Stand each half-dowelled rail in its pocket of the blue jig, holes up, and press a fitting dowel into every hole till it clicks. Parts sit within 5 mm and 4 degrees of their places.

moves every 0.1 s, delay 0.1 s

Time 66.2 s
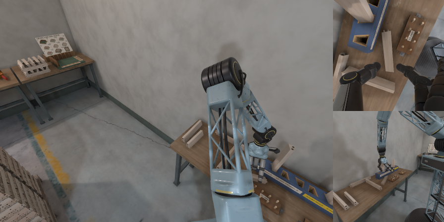C540 R640715384514599493458499409045t500465676i530624657m500533678r470625657e552564371

R475527508499494500500
R476527507499494500500
R476526507500494500500
R481524505500496500500
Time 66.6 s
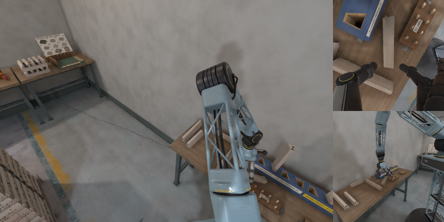C540 R629727387515599492466498406059t500458676i530624657m500540678r470625657e548569374

R488520503500498500500
R494513502
R497508501
hold
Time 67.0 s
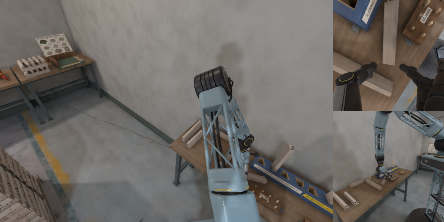C540 R624735389516598492470497405059t500458676i530624657m500540678r470625657e547574377

hold
hold
hold
R501507499
R502515497
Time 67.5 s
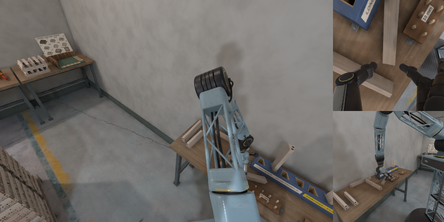C540 R624736389515599493470498405059t500458676i530624657m500540678r470625657e548574377

R503523497
R504524498
R503522498
R502516498
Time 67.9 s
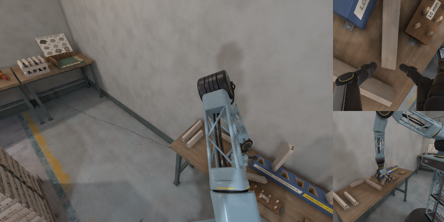C540 R625744388515599492470497405059t500458676i530624657m500540678r470625657e552579380

R501512498
R502509499t500502500m500498500
R502506500t500505500m500495500
hold
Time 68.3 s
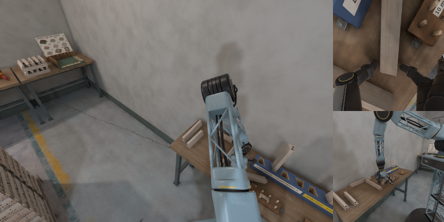C540 R626749388516599493470498405059t500458675i530624657m500540678r470625657e556582381

R500505499t500504500m500495500
Rt500504500m500495500
Rt500504501m500495500
Rm500495500
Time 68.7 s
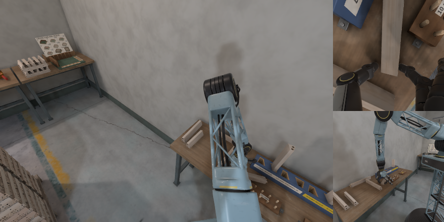C540 R626749389516599494470499404050t500461675i530624657m500534678r470625657e558581381

Rm500495500
Rt500505500m500495500
Rm500495500
Rt500505500m500495500
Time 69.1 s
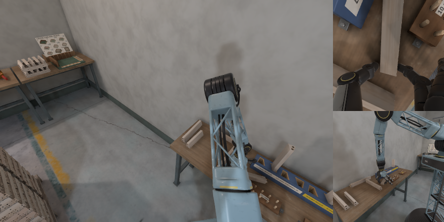C540 R626749389516599495470500404044t500462676i530624657m500529678r470625657e558581380

Rm500495500
Rm500499500
R500504497t500501499m500498499
R500503497t500513497i500497503m500481493r500496503
R500501497t500525492i500493506m500465484r500493506
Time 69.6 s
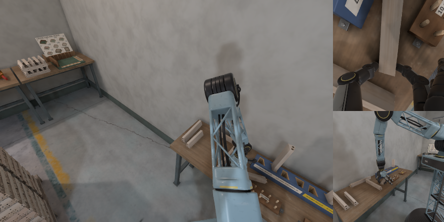C540 R626749389516599495470500404041t500462676i530624657m500526678r470625657e558581380

Rt500534488m500456476r500493506
Ri500492506m500458478r500492506
R500500499t500529491i500492506m500461481r500492506
Rt500531489i500492506m500457477r500492506
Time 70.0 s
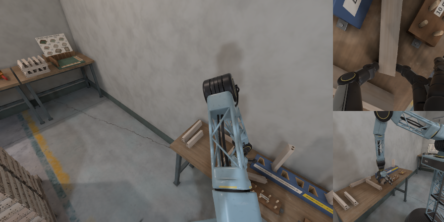C540 R626749388516599493470498405036t500464675i530618663m500523677r470617663e557582381

Rt500529491i500492505m500459480r500492505
Rt500523493i500492505m500467485r500492505
Rt500517496i500492505m500475490r500492505
R500499500t500512498i500492505m500483494r500492505
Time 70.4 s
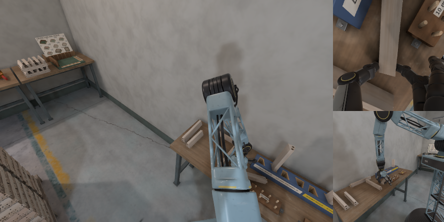C540 R626749388516599493470498405036t500464675i530608669m500523677r470607670e556582381

R500496500t500511498i500492505m500484495r500492504
R500492500t500510498i500493504m500485495r500493504
R501488500i500496502m500486495r500495502
R502479499500499500500r500496502
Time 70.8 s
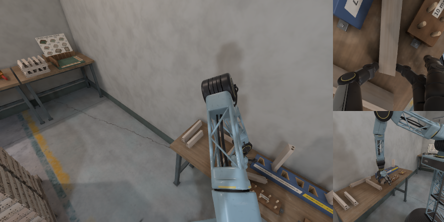C540 R626747388516599493470498405037t500463675i530599675m500524678r470598675e555581380

R504470499t500511498m500485495r500498501
R505464498t500513498i500499500m500482494r500499500
R505464498t500515497m500479493
R506465498t500516496i500499500m500476491
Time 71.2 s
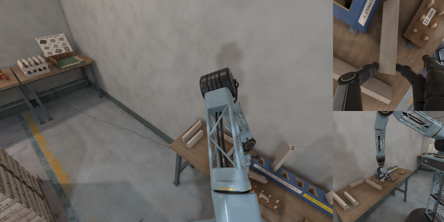C540 R627737387516599493471498404037t500463676i530597676m500524678r470595676e552574377

R508466498t500518495i500499500m500473489
R508472498499499500500t500519494m500471487
R506479499i500499500m500471488
R503488499
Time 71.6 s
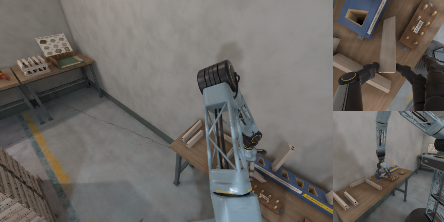C540 R630723386515599493472498404037t500464676i530595676m500524678r470595676e549565372

R502493500
hold
hold
hold
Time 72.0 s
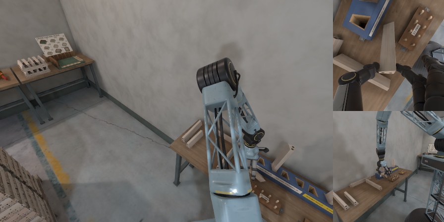C540 R631720386515599493472497404036t500464675i530594676m500524678r470595676e548564371

hold
R504490498501500499500t500518495m500473489
R509480497t500517496m500474490
R517469494
R523465493500499500500t500516496m500475491
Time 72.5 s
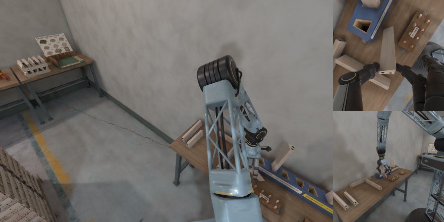C540 R633715385516599494472499404037t500464676i530594676m500524678r470595676e548561370

R531465490501500500500m500476491
R537467485t500516496
R546470476501502501500
R550471469501503502500
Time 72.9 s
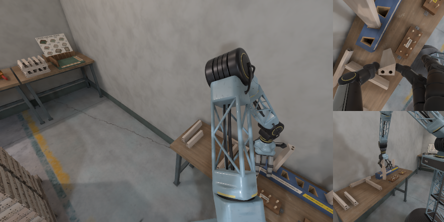C540 R646701380516599495472500404037t500464676i530594676m500524678r470595676e553554364

R553474460501505502500
R552478456502506502500
R552482454502506502500
R554483454501506502500
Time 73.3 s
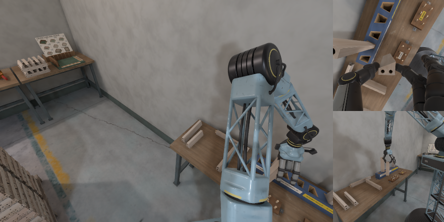C540 R667691364512599496466501406037t500464676i530594676m500524678r470595676e569548358

R556485456501506502500
R556487458501506502500
R558488459502506502500
R559488460502506502500
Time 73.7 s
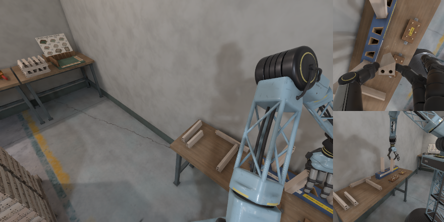C540 R693685344508600497457501410037t500464676i530594676m500524678r470595676e593549351

R560489461501506501500
R560489462501507501500
R560489463501507502500
R561489465502507502500
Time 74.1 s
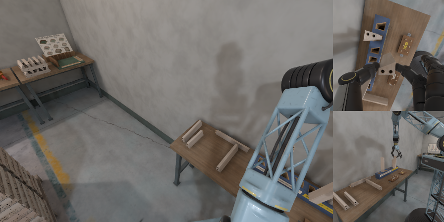C540 R717680328505600498448501414037t500464676i530594676m500524678r470595676e613556344

R559490471502507501500
R554490480502508501500
R546491494501509501500
R538492506501509501500
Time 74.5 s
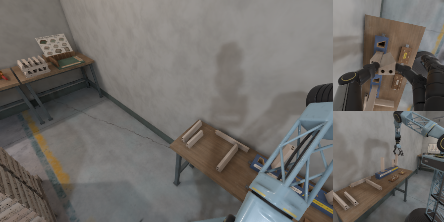C540 R740676320502600499439500421037t500464676i530594676m500524678r470595676e631567337

R527495516501508501500
R518497519501506501500
R508504514501504500500t500511497m500488496
R502510508t500508498m500493499
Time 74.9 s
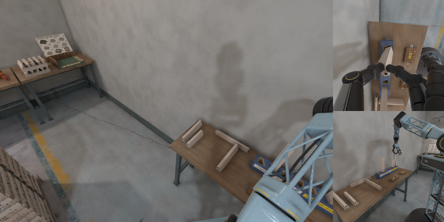C540 R748675326500600499432499427000t500479672i530594676m500501669r470595676e637575336

R499509503t500494504i500530481m500514509r500530481e500506505
R499504501t500496504m500512508
Rt500498504m500508507
Rt500501501m500500502
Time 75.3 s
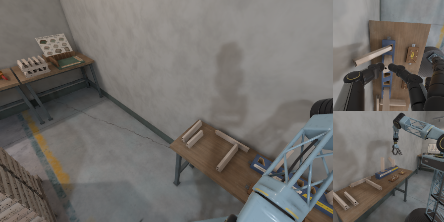C540 R748678327500600500432500427011t500476675i530622659m500511678r470622659e637576337

Rt500504501m500496501
R500500500t500505500m500496500
Rt500505500
Rt500505500
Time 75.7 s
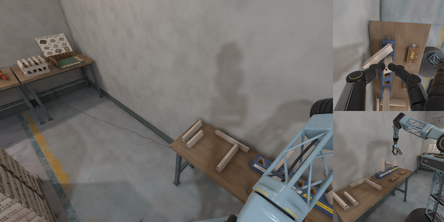C540 R748678327500600500432500427003t500481676i530624657m500507678r470624657e637576337

Rt500505500
Rt500505500
Rt500505500
Rt500505500
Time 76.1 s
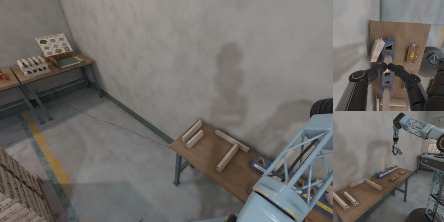C540 R748678327500600500432500427000t500485676i530624657m500507678r470624657e637576337

Rt500506500
Rt500503499i500498502m500495498r500499501
Rt500503498i500494505r500496503
Ri500493506r500495504
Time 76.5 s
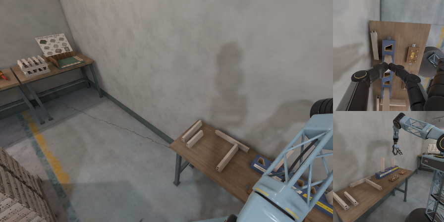C540 R748678327500600500432500427000t500488676i530622659m500508679r470623658e637576337

Rt500503498i500494505
R497501501500499500500t500502499i500496503m500496498r500498502
R490503504500495500500t500495500i500501499m500505499r500501499
R479507509500489500500t500484500i500506495m500518500r500504497
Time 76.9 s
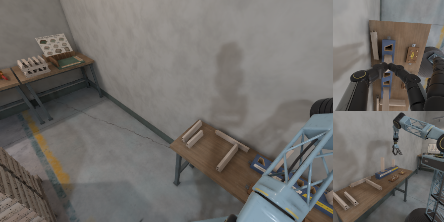C540 R747678327500600500433500426000t500487676i530616664m500507678r470620661e637576337

R464512515501480500500t500480500i500508493m500523500r500505495
R450518521501472500500
R441520524501467499500m500511500r500502498
R437521527501465499500
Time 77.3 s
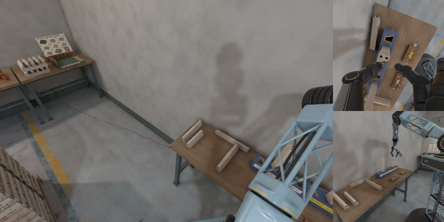C540 R729685335501600502465502407037t500469676i530624657m500529678r470624657e624565342

R435522527501464499500
R435522526500463500500
R435522525500462500500
R435522525501462499500
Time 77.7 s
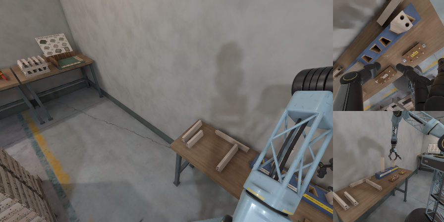C540 R706693345502600503510503401040t500467676i530624657m500531678r470625657e614556343

R434522523501461499500
R434521523501460498500
R435521524501459498500
R435520526501459498500
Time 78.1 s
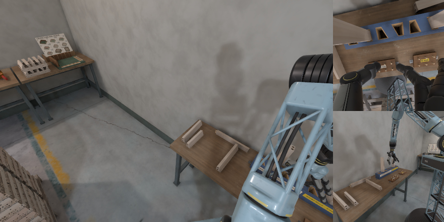C540 R676704356503600505567502426041t500467676i530624657m500531678r470625657e603545339

R437519527501459498500
R439518529501459498500
R441517530500459497500
R443516533500459497500
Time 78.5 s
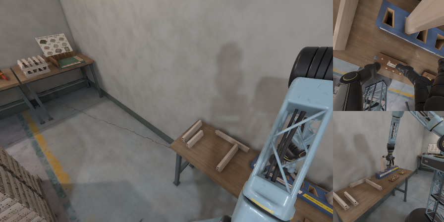C540 R651711368503600507597498476041t500467676i530624657m500531678r470625657e598541339

R444515536500458497500
R446514536500458497500
R447513538500459496500
R445512540500459496500
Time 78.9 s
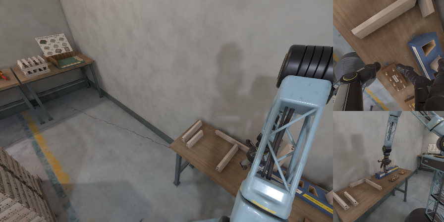C540 R631717381504600508596494528041t500467676i530624657m500531678r470624657e594542343

R444512540500459496500
R445512541500459496500
R444512541500459495500
R443511542499459495500
